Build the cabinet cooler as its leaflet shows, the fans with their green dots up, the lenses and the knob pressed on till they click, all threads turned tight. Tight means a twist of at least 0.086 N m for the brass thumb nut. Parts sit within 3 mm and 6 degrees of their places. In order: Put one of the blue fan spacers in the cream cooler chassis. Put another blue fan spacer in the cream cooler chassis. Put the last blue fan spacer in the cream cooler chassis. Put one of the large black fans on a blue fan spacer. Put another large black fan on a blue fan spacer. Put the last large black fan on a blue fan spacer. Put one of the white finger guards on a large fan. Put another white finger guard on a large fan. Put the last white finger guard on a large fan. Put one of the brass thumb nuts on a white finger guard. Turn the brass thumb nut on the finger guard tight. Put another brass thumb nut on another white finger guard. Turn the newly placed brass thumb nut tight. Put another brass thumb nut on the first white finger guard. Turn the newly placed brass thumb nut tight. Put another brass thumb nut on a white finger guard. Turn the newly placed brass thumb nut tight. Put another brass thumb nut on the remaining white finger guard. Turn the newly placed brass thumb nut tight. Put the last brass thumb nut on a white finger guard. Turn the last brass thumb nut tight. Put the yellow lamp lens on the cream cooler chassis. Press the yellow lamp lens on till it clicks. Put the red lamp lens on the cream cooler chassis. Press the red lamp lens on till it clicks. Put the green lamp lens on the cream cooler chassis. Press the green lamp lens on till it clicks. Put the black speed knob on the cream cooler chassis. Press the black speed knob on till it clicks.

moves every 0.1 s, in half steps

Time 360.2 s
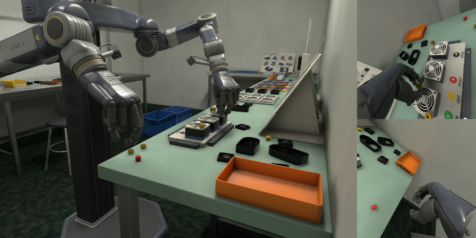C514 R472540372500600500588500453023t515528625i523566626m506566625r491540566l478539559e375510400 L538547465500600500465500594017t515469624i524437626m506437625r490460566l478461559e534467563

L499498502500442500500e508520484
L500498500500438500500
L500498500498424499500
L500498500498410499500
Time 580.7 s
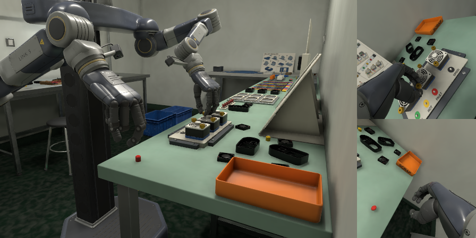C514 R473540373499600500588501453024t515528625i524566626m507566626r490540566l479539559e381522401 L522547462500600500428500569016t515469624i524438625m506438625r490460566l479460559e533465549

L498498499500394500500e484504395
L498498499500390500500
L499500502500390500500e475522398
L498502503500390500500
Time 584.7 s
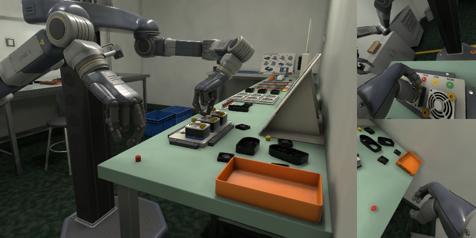C514 R473540372499600500588501453024t515528625i524566626m507566626r490540566l479539559e382522401 L523547462500600499599500514007t516464624i524442625m506442624r490457556l478458551e536494537

L496498502503590499500
L496498502503546499500
Lt499487495m499504498
hold
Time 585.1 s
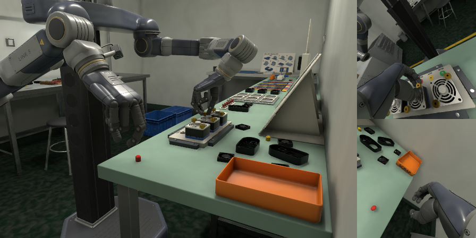C514 R473540372499600500588501453024t515528625i524566626m507566626r490540566l479539559e381522401 L523547462500600499596500473007t516464624i524442625m506442624r490457556l478458551e532494525

hold
Lt500493498i499503499m500502499
Lt500499500i500501500m501500500
Lt500502500i500499500m501498500
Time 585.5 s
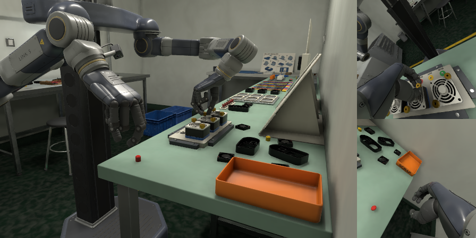C514 R473540373499600500588501453024t515528625i524566626m507566626r490540566l479539559e381522401 L523547462500600499596500473008t516464624i524442625m506442624r490457556l478458551e532494525

Lt500502500i500497500m500497500
Lt500502500i500497500m500497500
hold
L499498504m500500501
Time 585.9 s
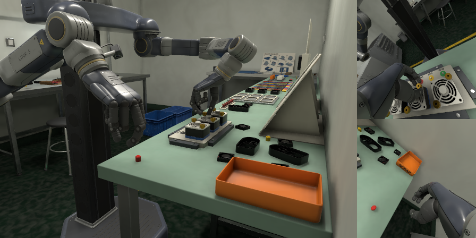C514 R472540372499600500588501453024t515528625i524566626m507566626r490540566l479539559e381522401 L523547462500600500596500473014t516467625i524439625m506439624r490457556l478458551e532493525

Lm500501500
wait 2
Le498518496
L499500502500494500500t500501500m500499500r500501502l500501501
L501500503500454500500t499502500r500502504
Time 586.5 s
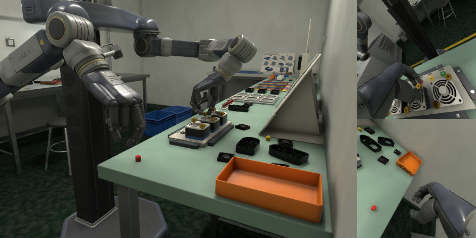C514 R472540372499600500588501453024t515528625i524566626m507566626r490540566l479539559e381522401 L523547462500600500597500475014t516468625i524438625m506440624r490457556l478459551e532496525

L499500504500412500500m500498501r500501504l501503503
L498500506497394501500i499499500r500503504l501501505
L498498506497390501500r500501505l500501504e517524613
L498498503497390501500r500501505l500500503
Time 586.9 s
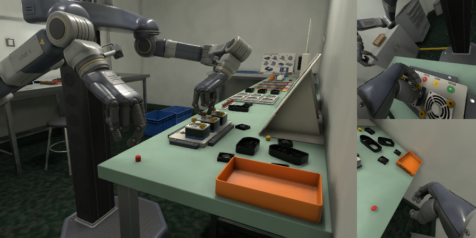C514 R473540373499600500588501453024t515528625i524566626m507566626r490540566l479539559e381522401 L523547462501600500588499547017t515469625i524438625m506438625r490460562l479461556e537501546

L497498501499392502500l500500502e504492594
L499498502499402502500r500500502
L498498503498412499500l500500502
L498500503498420499500r500500501e500450539
